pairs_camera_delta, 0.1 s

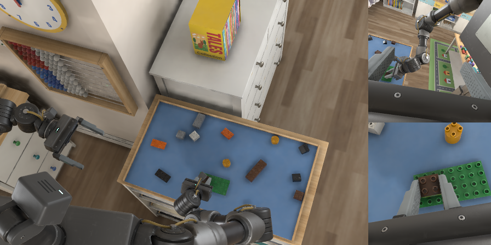R 80 227 1625, 33 -28 90, 93 26 -26, 31. L -281 78 1217, 90 44 -3, -41 81 -42, 110. Camera 1615, -15 -41 -90

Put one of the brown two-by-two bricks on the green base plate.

R: position x=+0 y=+2 z=+4 rotation rx=+0.0 ry=+0.0 rz=+0.0 grip=-31 | L: position x=+0 y=+0 z=+0 rotation rx=+0.1 ry=+0.0 rz=+0.0
